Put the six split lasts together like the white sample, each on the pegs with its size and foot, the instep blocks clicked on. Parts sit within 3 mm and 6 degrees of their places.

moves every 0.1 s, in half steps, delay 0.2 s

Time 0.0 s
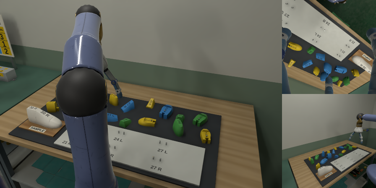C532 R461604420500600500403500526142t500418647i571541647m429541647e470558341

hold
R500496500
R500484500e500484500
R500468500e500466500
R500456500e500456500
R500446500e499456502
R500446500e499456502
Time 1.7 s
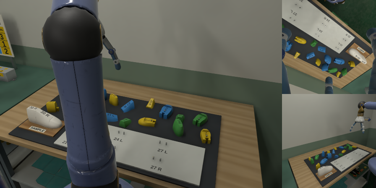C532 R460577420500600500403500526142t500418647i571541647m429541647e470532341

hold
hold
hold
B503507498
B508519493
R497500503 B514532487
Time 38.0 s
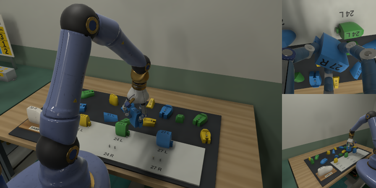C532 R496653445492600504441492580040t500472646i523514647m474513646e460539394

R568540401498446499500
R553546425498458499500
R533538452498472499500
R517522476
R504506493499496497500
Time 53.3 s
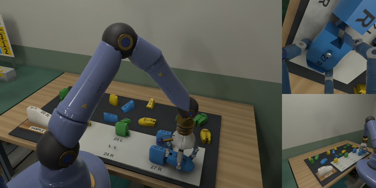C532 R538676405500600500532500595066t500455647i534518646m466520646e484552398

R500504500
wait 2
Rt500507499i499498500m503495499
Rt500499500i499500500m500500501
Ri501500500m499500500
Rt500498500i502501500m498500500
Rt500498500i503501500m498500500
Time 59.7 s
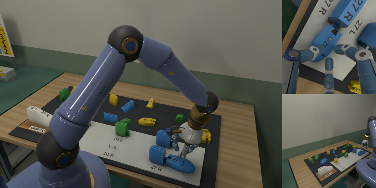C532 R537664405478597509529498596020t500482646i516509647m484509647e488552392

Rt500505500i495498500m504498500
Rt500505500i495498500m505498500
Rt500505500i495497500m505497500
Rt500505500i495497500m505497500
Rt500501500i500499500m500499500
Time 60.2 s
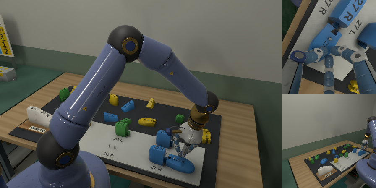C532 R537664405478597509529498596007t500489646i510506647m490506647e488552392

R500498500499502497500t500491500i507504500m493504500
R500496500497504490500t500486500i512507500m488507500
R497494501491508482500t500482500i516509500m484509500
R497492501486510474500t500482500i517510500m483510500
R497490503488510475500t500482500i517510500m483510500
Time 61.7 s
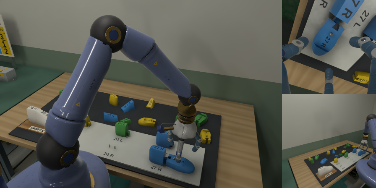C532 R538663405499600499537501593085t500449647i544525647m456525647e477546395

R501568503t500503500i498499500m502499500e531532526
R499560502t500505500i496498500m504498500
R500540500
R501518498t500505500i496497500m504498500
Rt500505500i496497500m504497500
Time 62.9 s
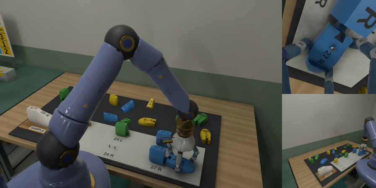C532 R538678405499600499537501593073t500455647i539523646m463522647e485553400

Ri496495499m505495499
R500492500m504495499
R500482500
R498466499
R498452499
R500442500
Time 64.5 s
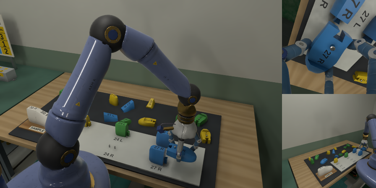C532 R537662405499600499537501593069t500455647i537521647m464521646e477546395

R500528500497490501500
R502526501498490499500
R500516500500494500500
hold
hold
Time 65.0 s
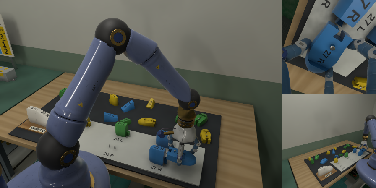C532 R538668405499600498531502595069t500455647i537521647m464521646e480549397

hold
R496500501t500513498i494492498m506492499
R490502503t500514497i492491497m508490498
R488504504
R488506504502502501500t500513498i493491498
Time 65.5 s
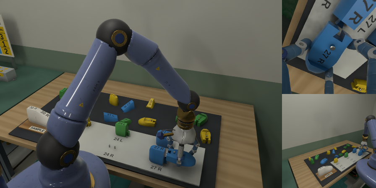C532 R537669405498600499530502595068t500455647i536521647m465520646e480549397

R491506501m507490498
R496504501
R497506501
R499510502
R500514500
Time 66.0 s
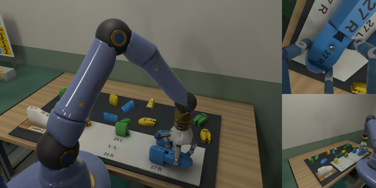C532 R535671406498600500531501595068t500455647i536520646m465520646e480549397

R500516500
R500522500
R500524500i495491498m506490498
R502520501
R500516500
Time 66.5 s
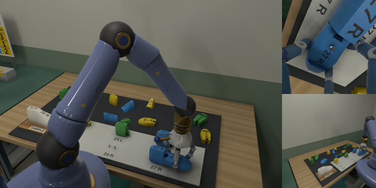C532 R535675406498600499531501595068t500455647i536520646m465520646e482551398

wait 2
R500502500
hold
Rt500510498i496494499m505494499
Rt500503500i499498500m501498500
Rt500499500i501500500m499500500
Rt500499500i501501500m499500500
Rt500498500i502501500m498501500
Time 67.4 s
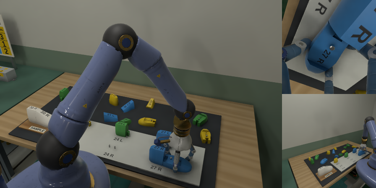C532 R535678406498600499531501595070t500453647i537521646m464521646e484553399

Rt500498500i502501500m497501500
Rt500495500i507503500m493503500
Ri506503500m492504500
Rt500499500m495503500
hold
R500498500
R500486500
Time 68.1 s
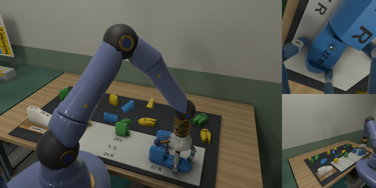C532 R535678406498600499531501595084t500449647i543524646m457524646e484553399

R500470500
R506446506
R515430518500504500500t500503499i497499500m503499500
R535438540500510500500t500505499i495498500m505498500e484498516
R557458562500516500500t500505500
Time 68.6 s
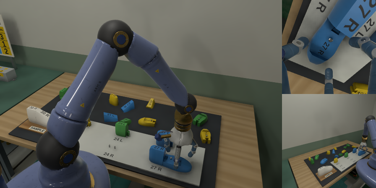C532 R536670407499600500531501595084t500450647i543525646m457525646e481550398

R574482580500522500500t500501500i499500500m501499500
R583494590500524500500t500504500i495497500m505497500
R588500596500526500500t500502500i498499500m502499500
R588502596501526498500t500503500i496498500m504498500
R583502590501524496500t500501500i501500500m499500500
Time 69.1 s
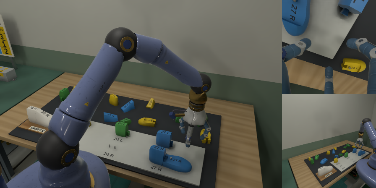C532 R553662425498600499547502588072t500455646i538522646m462522646e484557406

R574502580501522496500i501500500m499500500
R555502561501516498500i501500500
R536502538503510499500
R518502517
hold
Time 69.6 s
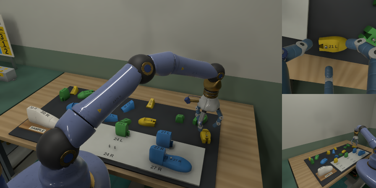C532 R571662445499600498563502578070t500457646i537522646m463521646e498580414

hold
hold
R500514500
R500532500
R500560500
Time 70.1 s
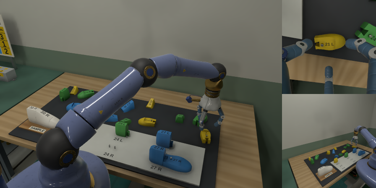C532 R572663447499600500564501577070t500457646i537522646m462521646e500583414

R500576500501500498500t500502500i498499500m502499500
R501568498t500505500i496498500m504498500
R500544500
R500522500t500505500i496498500m504498500
Rt500505500i496498500m504498500
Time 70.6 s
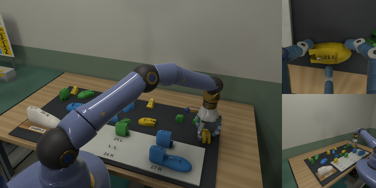C532 R572678446500600500564500577065t500460646i535520646m464520646e501589416

Rt500505500i496498500m504498500
Rt500501500i496498500m500500501
Rt500499500i496497500m499500500
Ri496497500
Rt500501500i499500500m502499500
Rt500505499i496498499m507496499
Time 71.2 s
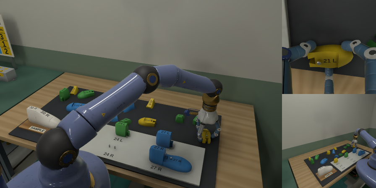C532 R572680447500600500564500577057t500463647i529517647m466519647e502590416

Rt500507499i494497498m509495498
hold
R498492499i493497498m508495498
R498480499
R500462500m508495498
R500452500
R501458498
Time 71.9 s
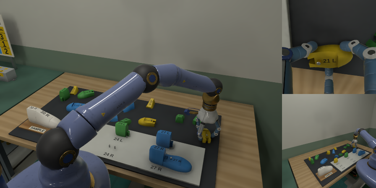C532 R572678446500600500564500577052t500467646i528515646m468519647e501589416

R500470500
R500486500
hold
Ri493499499
hold
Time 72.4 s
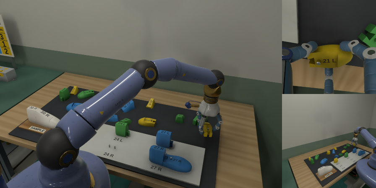C532 R572670447500600500564500577052t500467646i528515646m468518647e500585415

hold
B500505500
B500513500
Ri493500498m509496498 B500523500
B500531500
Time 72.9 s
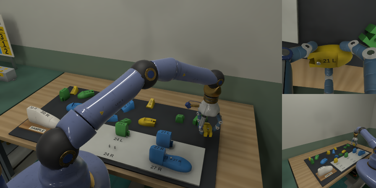C532 R572670447500600500564500577052t500467646i528515647m468518647e500585415

B499539499
B499546499
B499551500
B499554500
B499558500
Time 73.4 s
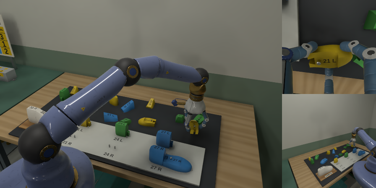C532 R556670452500600500564500577052t500467646i528516646m468519647e483585421

B499559500
B499557500
B500554499
B500549500
B499544500
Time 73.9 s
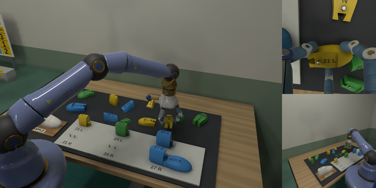C532 R528670463500600500564500577052t500467646i528516646m468519647e456585431

B499537500
B500529500
B500519500
R503500499 B500510500
hold
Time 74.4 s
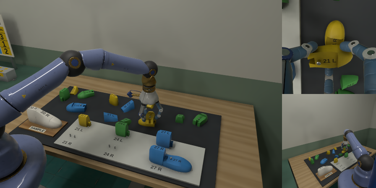C532 R507669470500600500564500577052t500467646i528516646m468519647e436585438

hold
hold
hold
R486484497500512500500
R470470496500526500500
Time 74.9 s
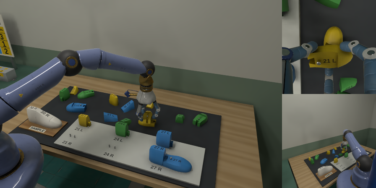C532 R505670471500600500564500577052t500467646i528516646m468519647e433585439

R442458495500550500500
R420460494500570500500
R405472493499584502500
R398488490499590502500
R396498490499592502500
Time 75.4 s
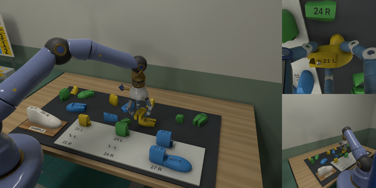C532 R494663470501600500586499551052t500467646i528516646m468519647e423572441

R396500490497592501500e409460517
R395498491497594501500e408466515
R397502492499592502500e412470510
R400518491499588502500
R408534492497580501500
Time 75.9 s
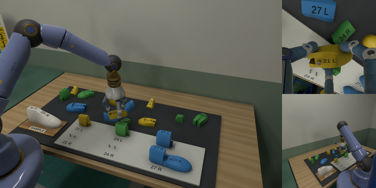C532 R467661467501600500596499471052t500467646i528516646m468519647e399558444

R432540494497560501500
R458534494499538502500
R480520497499518502500
hold
R500500500
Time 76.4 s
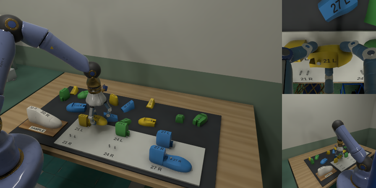C532 R447669465501600500561499421052t500467646i527516646m468519647e385556447

hold
R500500500t500504499i491499498m513494497
R497502503t500507498i488498496m516493495
R492504504499500497500t500508498i487497496m516492495
R490506505m516492495
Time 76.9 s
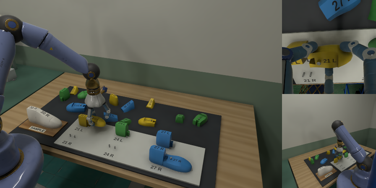C532 R446670465500600500559499419052t500467646i527516646m468519647e384557447

R490506505m515493496
R492504504
R497504503t500506498i486498496
R497508501m515492495
R500512500
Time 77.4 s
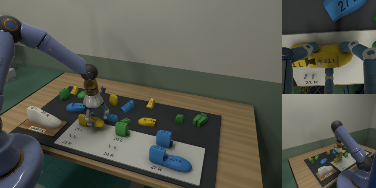C532 R444671466501600499559498419050t500469646i527516646m468519647e383557448

R500512500
R500514500
R500518500
R498518499t500504499i488500496
R498518499
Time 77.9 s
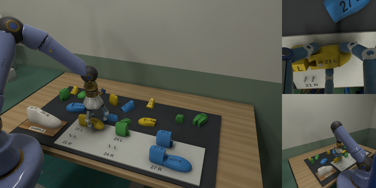C532 R444674467501600499559499419049t500470645i526515646m468520647e384559449

R498522499
hold
R497514501500500500500
Rt500502499
hold
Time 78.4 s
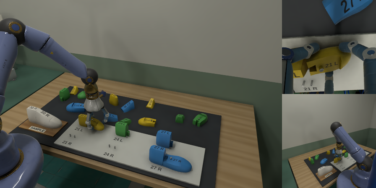C532 R444677467502600499559498419048t500471645i526514645m467520646e384560450

R498508499
R498504499
R497498501
R497488501m516493496
R498482499500500500500
